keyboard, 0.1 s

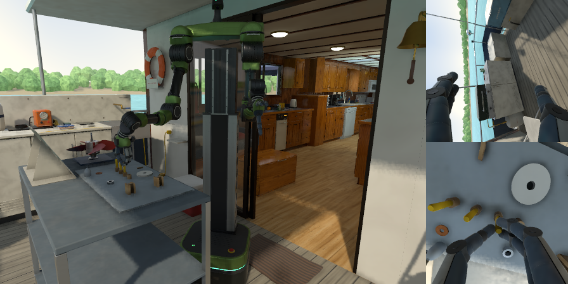R -467 374 1306, 1 100 1, 91 0 -42, 2, tips 0 -11 145, 12 7 147, -12 9 147. L 225 125 1181, -1 37 -93, 1 93 37, 126, tips 0 75 145, 12 -74 147, -12 -74 147. Base. Camera 456, 0 20 98, 100 0 0

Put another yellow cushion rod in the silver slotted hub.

R> r7 x2
